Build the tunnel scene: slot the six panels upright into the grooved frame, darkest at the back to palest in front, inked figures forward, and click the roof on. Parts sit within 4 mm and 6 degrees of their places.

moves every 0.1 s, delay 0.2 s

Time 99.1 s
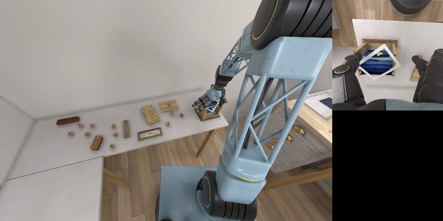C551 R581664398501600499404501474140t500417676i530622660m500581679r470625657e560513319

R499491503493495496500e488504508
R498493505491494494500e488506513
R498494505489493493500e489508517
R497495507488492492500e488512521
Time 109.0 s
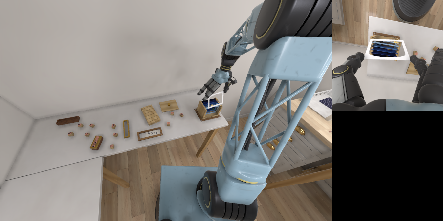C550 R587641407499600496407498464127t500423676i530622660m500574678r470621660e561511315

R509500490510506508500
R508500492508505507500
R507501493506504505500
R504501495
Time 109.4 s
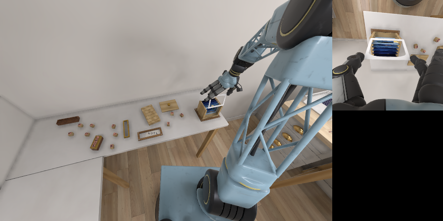C550 R591641403488599511404492472127t500423676i530622660m500574678r470621660e565508306

R503500496
hold
R501500499
hold
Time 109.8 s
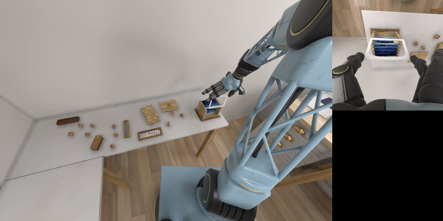C551 R592641402487598514404491473127t500423676i530622660m500574678r470621660e566507304

hold
R500502499505500502500
R500503499510501503500
R500505497514501504500
R500505498514501504500
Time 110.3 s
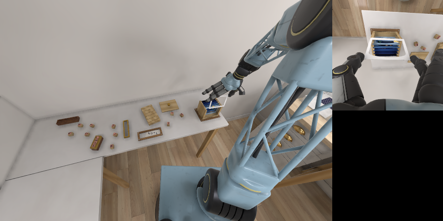C551 R592642401485597518404490473127t500423676i530622660m500574678r470621660e567506302

R501505499510501503500
R501503499506501502500
hold
R500501499
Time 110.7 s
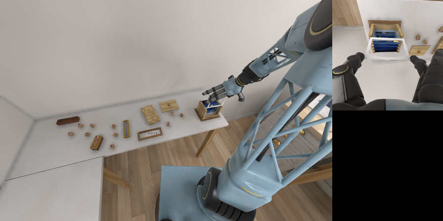C550 R592644401481593533404490473127t500423676i530622660m500574678r470621660e568505298

hold
hold
R499502500502499500500
R499503499504499501500
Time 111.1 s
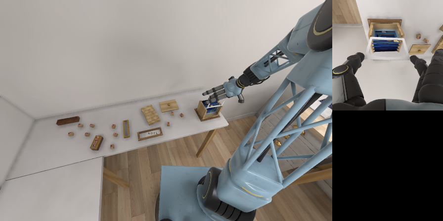C551 R592644401480592534404490473127t500423676i530622660m500574678r470621660e569505298

R500504499
hold
R500502500
hold
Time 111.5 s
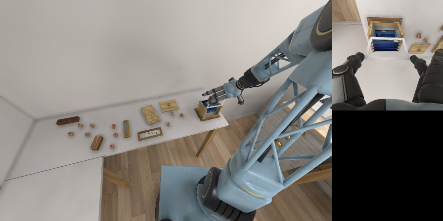C550 R592645401479590537405490472127t500423676i530622660m500574678r470621660e570505298

hold
hold
hold
R500501500
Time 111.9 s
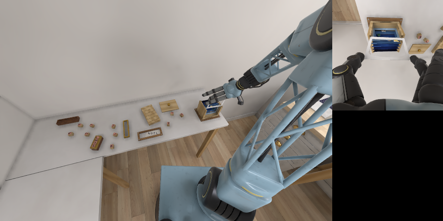C551 R592646401479590537405490472127t500423676i530622660m500574678r470621660e570505298

R500502501
R500503501
R501503501
R502503500
R502503500
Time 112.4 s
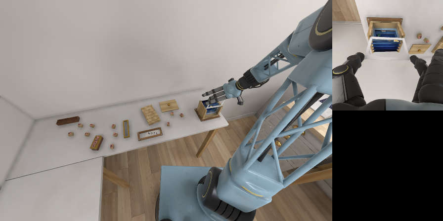C551 R592647401479591537405490472127t500423676i530622660m500574678r470621660e570506299

R500504500501501498500
R498504500501501497500
R496504499501500496500
R496505499501500496500
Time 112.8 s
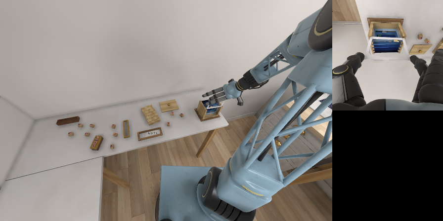C551 R592648401481591538404491472127t500423676i530622660m500574678r470621660e570506299

R497505499501500497500
R498503499
hold
hold
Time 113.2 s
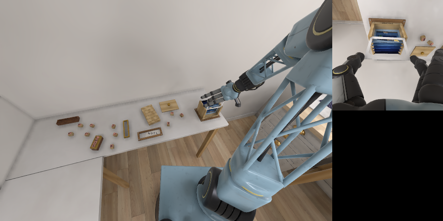C550 R591650401485591539404496472127t500423676i530622660m500574678r470621660e569506299

R498507499501500499500
R497514499502500498500
R498522498501500498500
R500525499
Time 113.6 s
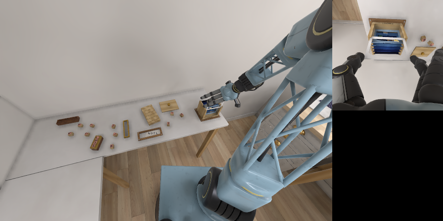C550 R591652401486591540404497472127t500423676i530622660m500574678r470621660e570506300

R500528499e522509514
R501527500e527510513
R501523499e526509509
R500517500m500499500e521508506
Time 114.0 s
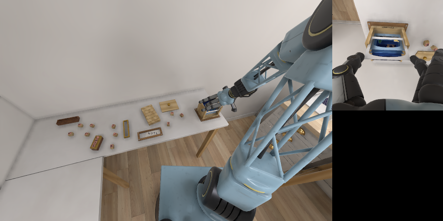C551 R591662400487591540404498472127t500423676i530622660m500574678r470621660e578509305

R500509500e514505502
Rt500499500m500501500e506501500
hold
R499500500t500498500m500501500
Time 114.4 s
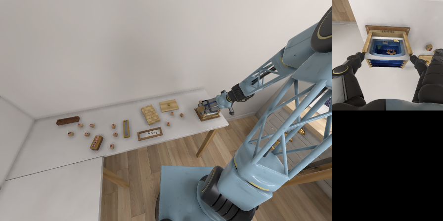C551 R591668400487591540404498472128t500423676i530622660m500575678r470621660e583511307

Rt500498500m500501500
Rt500496500m500503500
Rt500495500i500501499m500505500r500501499
Ri500502498r500502498
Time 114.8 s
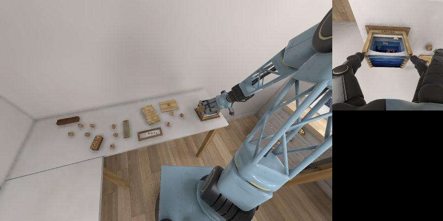C550 R591668400487591540404498472131t500421676i530622660m500576678r470621660e584511307

Rr500503497
Ri500503497
Rr500502498
Ri500504496
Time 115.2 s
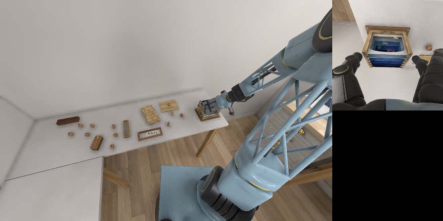C550 R591668400487591540404498472140t500417676i530621660m500581678r470623659e584511307

Ri500505496r500501499
hold
hold
Ri500499500m500501500r500499501
Rt500497501i500491508m500503501r500491508
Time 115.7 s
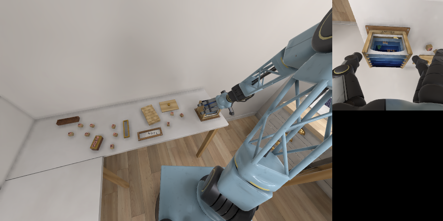C550 R591668400487591540404498472141t500417676i530625657m500581678r470624657e584511307

Rt500494500i500479515m500506500r500479515
Rt500492500i500472518m500507500r500472518
Rm500506499r500474514
Rt500496500i500483508m500504500r500484508
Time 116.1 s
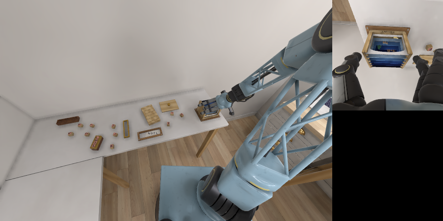C550 R591668400487591540404498472149t500413676i530612667m500586678r470612667e584511307

hold
hold
hold
R498489500t500504500i500496500m500496500r500496500
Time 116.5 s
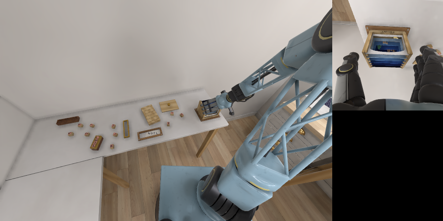C550 R591668400487591540404498472152t500407676i530591677m500591678r470592678e584511307

R494479502t500508500i500492500m500493500r500492500e487492487
R483476506499500499500t500510500i500490500m500490500r500490500e482491488
R472481511497500499500t500510500i500490500m500490500r500490500e480494495
R459489517496500499500t500509500i500490500m500489500r500490500e479497505
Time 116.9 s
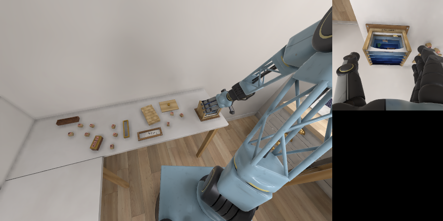C550 R589663401487590540404498473149t500413676i530585678m500585678r470585678e579509303

R450494520495500499500t500508500i500489500m500489500r500489500e479500512
R445498521495500498500t500507500i500489500m500490500r500489500e480503518
R445500523494500498500t500506500i500489500m500490500r500489500e481505520
R444500523494500498500t500506500i500489500m500489500r500489500e483507522
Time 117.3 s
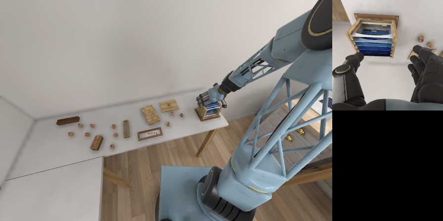C550 R572659407489593535404499472125t500423677i530572678m500572679r470572678e570509307

R444500522493500498500t500507499i500488500m500489500r500489500e486509524
R444500522493500498500t500508499i500488500m500489500r500489500e489511526
R445501522493500498500t500509499i500488500m500489500r500488500
R448504522493500498500t500510500i500488500m500489500r500488500
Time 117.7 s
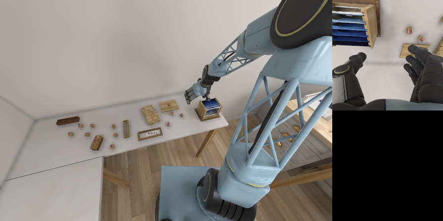C550 R549659416492596526404499472105t500430676i530558678m500559678r470559678e564512317

R449507520493500498500t500510500i500488500m500489500r500488500
R454511519493500498500t500511500i500488500m500488500r500489500
R459514517494499498500t500511500i500488500m500488500r500488500
R464518515494499498500t500510500i500488500m500488500r500488500
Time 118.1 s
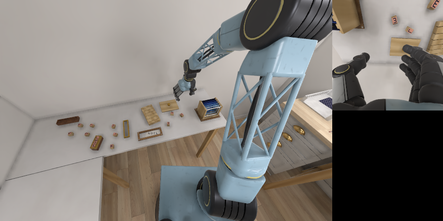C551 R528661424495599516404500472083t500440676i530544678m500547678r470545678e555519330

R468521512494500498500t500510500i500495500m500494500r500495500
R474524510494500499500t500511500i500495500m500494500r500495500
R479527509495500499500t500512500m500495500r500496500
R484533507496500499500t500512500
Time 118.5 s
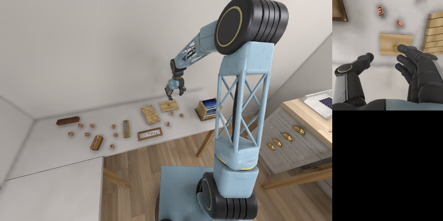C551 R513669429498600507404500472060t500452676i530533678m500535679r470534678e547528342

R487537505496500499500t500501500m500498500r500499500
R492534503t500500499i500499500m500499500r500499500
R497526502499500500500t500502500
R500514500t500505500
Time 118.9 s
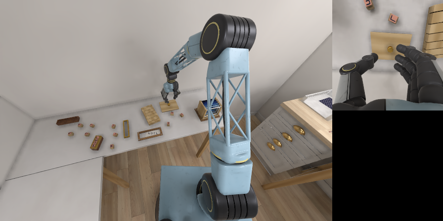C551 R507682432500600500404500472046t500461676i530531678m500531679r470531678e543538353

hold
Rt500505500
Rt500501500
Rt500502500
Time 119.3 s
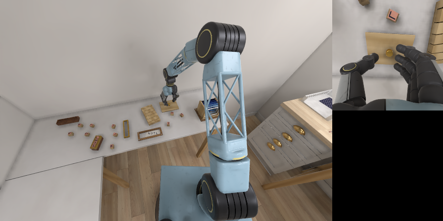C551 R506688432500600500404500472043t500464676i530530678m500531679r470531678e542540354

hold
R499504500
R497512500500501500500t500501500
R496519500
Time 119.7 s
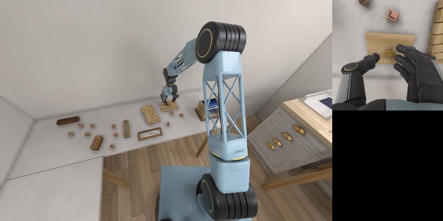C550 R506688432500600500404500472041t500466676i530530678m500531679r470530678e542540355

R498520500
R500514499
R500506499
hold
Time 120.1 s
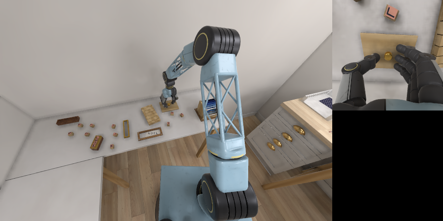C551 R505695432500600500404500473040t500467676i530530678m500531679r470530678e541544358

hold
Rt500504500i500496500m500495500r500496500
Rt500507500i500493500m500492500r500492500
Rt500510500i500490500m500489500r500490500
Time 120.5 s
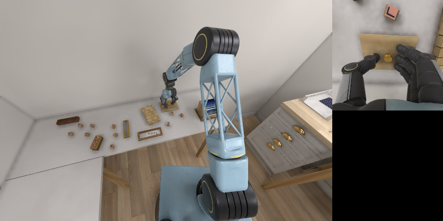C551 R505695432500600500404500473039t500467676i530530678m500530679r470530678e541544358

Rt500511500i500489500m500488500r500488500
Rt500511500i500494500m500494500r500494500
Rt500505500i500495500m500500499r500494500
Rt500502499i500499499m500496498r500499499
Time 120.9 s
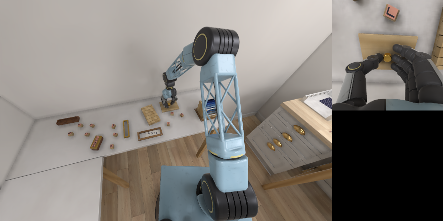C551 R505695432500600500404500473019t500477676i530519678m500520679r470518678e541544358

Rt500506497i500497499m500491497r500497499
Rt500510495i500495498m500488497r500495498
Rt500512495i500495498m500488496r500495498
Rt500512495i500495498m500488496r500495498
Rm500487496
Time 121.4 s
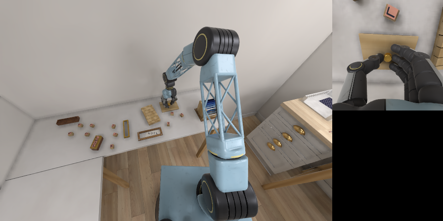C551 R505695432500600500404500473018t500479675i530515677m500521679r470514677e541544358

Rt500511496i500499500
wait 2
R500491500
R501480500
R501467500
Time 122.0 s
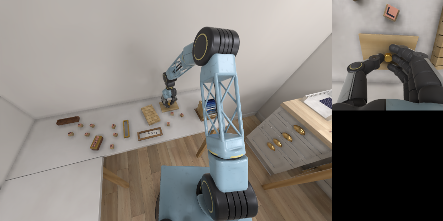C551 R505695432500600500404500473018t500480675i530512676m500521679r470511676e541544357

R503461499
R506459499i500499500m500485495
R509461497
R513464497
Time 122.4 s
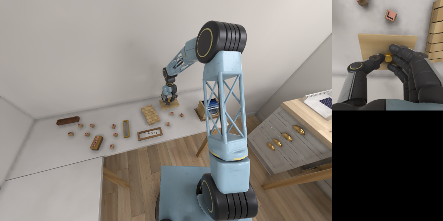C551 R506682432500600500404500473018t500481675i530512676m500522679r470511676e543536351

R516467496
R522471495
R526474493
R530478492
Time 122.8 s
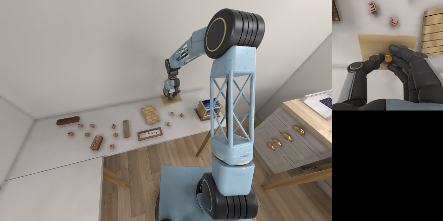C551 R512668430500600501404500473017t500481675i530511676m500522679r470511676e548529343

R532482492499501499500
R536486492
R539489490
R544492489
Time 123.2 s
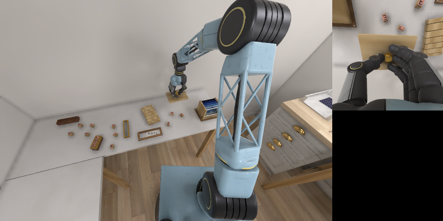C550 R524659428501600500404501473017t500481675i530511676m500522679r470511676e554523336

R548495488
R552498488e517492486
R554500487e517493487
R555499486e518494487
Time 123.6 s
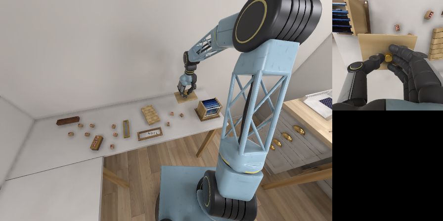C550 R542657423501600500404501473017t500481675i530511676m500522679r470511676e562520330

R555500486
R555500486
R554501486
R550504487
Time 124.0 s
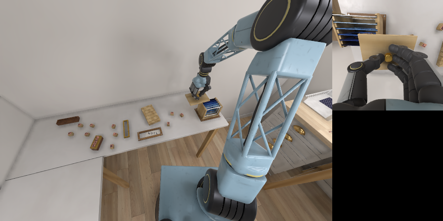C550 R565657418501600500404501473017t500481675i530511676m500522679r470511676e570517325

R544508489
R532512493
R520513495
R509509498t500510497m500484495r500499500
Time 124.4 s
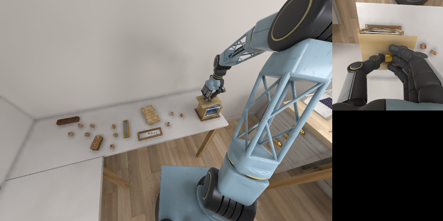C551 R584659413501600500404500473017t500481675i530511676m500522679r470510676e577518324

hold
hold
hold
Ri500499500m500483494r500499500
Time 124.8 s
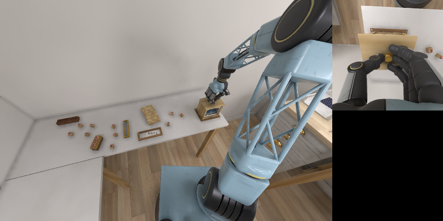C551 R588662413501600500404501474017t500481675i530511676m500522680r470510676e578519325

R500502500499500504500
R501503501498500507500
R502505501499500506500
R500504501500500503500
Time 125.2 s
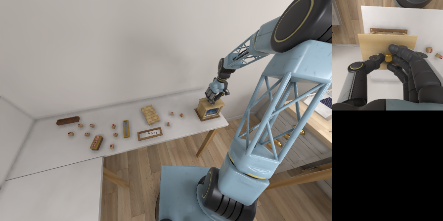C550 R588662413498600499404498474017t500481675i530510676m500522680r470509676e581520325

R498503500500500501500
R500503500
R501505500
R500504500
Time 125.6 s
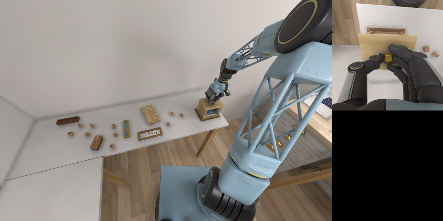C550 R588664413494600498404493474017t500481675i530510676m500522680r470509676e583521326

R500504500
R500504500
R500504500
R500505500
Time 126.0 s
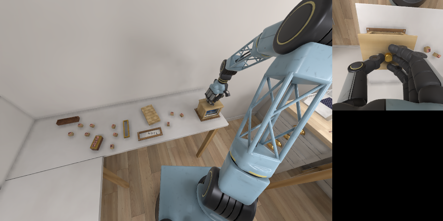C550 R588666413494600498404493474017t500481675i530510676m500522680r470509676e583521327

hold
R500505500m500482494
R500500501
hold
